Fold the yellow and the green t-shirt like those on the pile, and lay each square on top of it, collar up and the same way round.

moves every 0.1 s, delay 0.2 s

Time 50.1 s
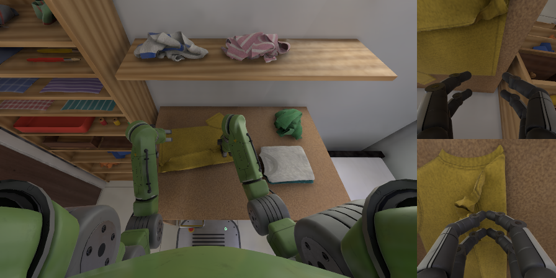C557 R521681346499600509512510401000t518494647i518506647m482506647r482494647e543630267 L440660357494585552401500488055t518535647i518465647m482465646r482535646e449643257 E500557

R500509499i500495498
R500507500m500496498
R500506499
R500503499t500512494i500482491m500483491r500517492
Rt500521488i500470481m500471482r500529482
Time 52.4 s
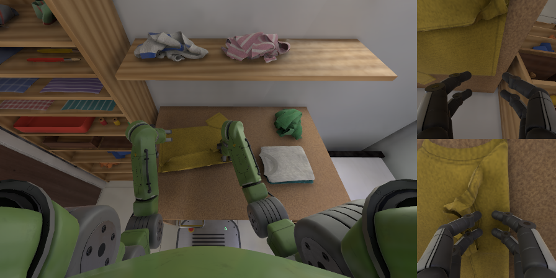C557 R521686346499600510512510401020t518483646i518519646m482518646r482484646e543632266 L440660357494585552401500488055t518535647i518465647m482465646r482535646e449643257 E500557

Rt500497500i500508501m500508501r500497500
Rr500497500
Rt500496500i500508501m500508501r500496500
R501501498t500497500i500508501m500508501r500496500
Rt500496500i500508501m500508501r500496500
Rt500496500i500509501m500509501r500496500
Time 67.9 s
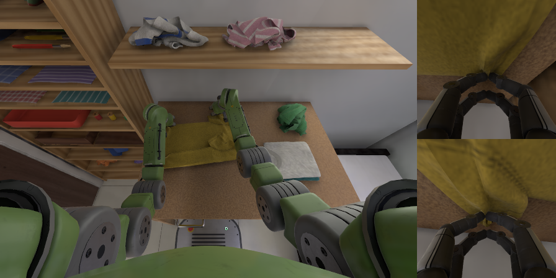C557 R511674413482585549406500466000t518491644i518506643m482505642r482495642e537623306 L441674391494585552401500488000t518510644i518495643m482495643r482505643e448640283 E500557

Rt500520489i500473483m500474484r500526484
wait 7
R501492498 L501495499
R501485496501501500500 L501491498501500500500
R501481494 L500488496t500481490i500524486m500524486r500476486
R501481492501502500500 L500487495t500488494i500516492m500516492r500485492
R501481492501502501500 L501487495501500500500t500492497i500510496m500509496r500491496
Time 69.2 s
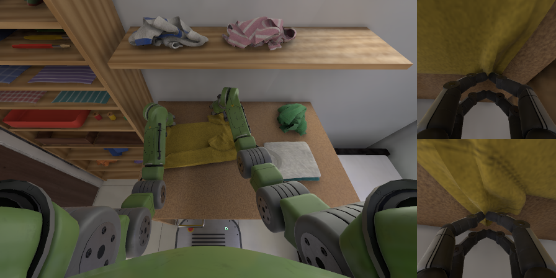C557 R511670412483585550406500466000t518491644i518506643m482505643r482495643e537623304 L441672390494585552401500488000t518510645i518495643m482495643r482505643e448640282 E500557

R502482491501502501500 L501487495502500500500t500490496i500511495m500511495r500489495
R502482490501502500500 L502486494t500487494i500515492m500515492r500485492
R502484489501503500500 L501489492t500487494i500517491m500519490r500480490
R502485489501503500500 L501491492501500500500t500503502i500495504m500496503r500504503
R502486488500503500500 L500490493t500501502i500497504m500499503r500501503
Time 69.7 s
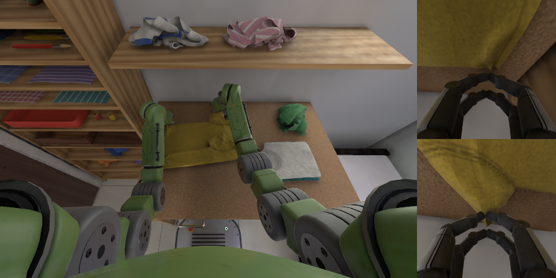C557 R511660408484584552405500470000t518491644i518506643m482505643r482495643e537625301 L441666388494584554401500488000t518508644i518497643m482495644r482505643e448640281 E500557

R501486486500503500500 L500491493t500499502i500499503m500500502r500500502
R501486486501503501500 L500492492501500500500t500497501m500503501r500497501
R502489486501503500500 L500493491t500496500m500504500
R502494491 Lt500494497i500509496m500509496r500492496
R501498497500501500500 Lt500484492i500523487m500523487r500477487
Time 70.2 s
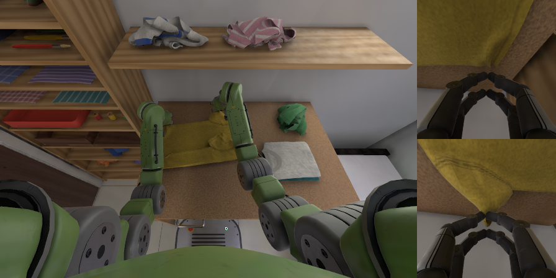C557 R512653402486583555403500475000t518491644i518506643m482505643r482495643e537627295 L441661384494583556401500488000t518508647i518494647m482493647r482507647e448640278 E500557

Lt500488494i500518491m500517491r500483491
Lt500497499i500506498m500506498r500494498
L501499499t500498499i500505498m500504498r500496498
Li500505498
L500499499i500505498
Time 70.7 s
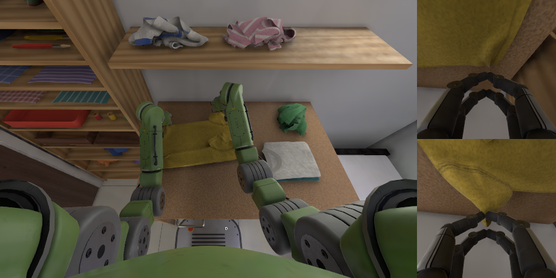C557 R513653400487583555403500477000t518491644i518506643m482505643r482495643e537627295 L441661383494583556401500488000t518507647i518495647m482494647r482506647e448640278 E500557

L500500500499500500500t500499498i500502498m500502498r500498498
L501501502498500500500t500501499i500498499m500499499r500501499
L501502503498500500500t500508500i500490500m500491500r500509500
L501502502498500500500t500504501i500493501m500494501r500505501
L501502502498500500500t500507501i500490501m500491501r500509501
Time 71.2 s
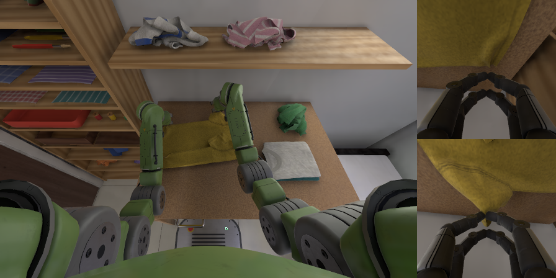C557 R513653400487583555403500477000t518491644i518506643m482505643r482495643e537627295 L441661384494584554401500488002t518510646i518492646m482491646r482509646e448640280 E500557

L501501502498500500500t500503500i500495500m500496500r500504500
L501502502497500500500t500507500i500492500m500492500r500508500
L501502502497500499500t500502500i500498500m500498500r500502500
L501502503498500499500t500506500i500494500m500494500r500506500
L501501502498500500500t500502500i500498500m500498500r500502500
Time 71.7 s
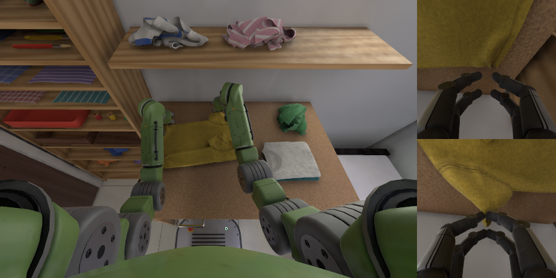C557 R513653400487583555403500477000t518491644i518506643m482505643r482495643e537627295 L442663386494586550401500488021t518519647i518482647m482482647r482518646e448638283 E500557

L501502502497500500500t500507500i500493500m500493500r500507500
L501501502t500501500i500498500m500498500r500502500
L501502503498500500500t500506500i500493500m500493500r500507500
L501502502498500500500t500501500i500498500m500498500r500502500
L501501502497500500500t500507500i500493500m500493500r500507500
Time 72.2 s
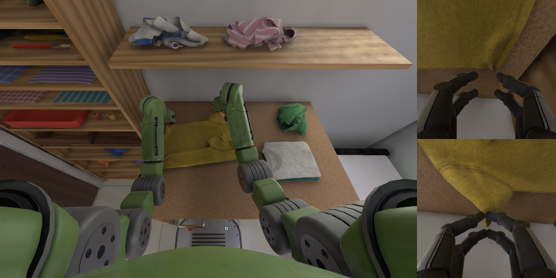C557 R513653400487583555403500477000t518491644i518506643m482505643r482495643e537627295 L442664387495588547401500488032t518524647i518476647m482476647r482524647e448637286 E500557

L501501502t500509500i500491500m500491500r500509500
L501505501499500500500
L500510500
Rr500527484 L500513499
L500513499
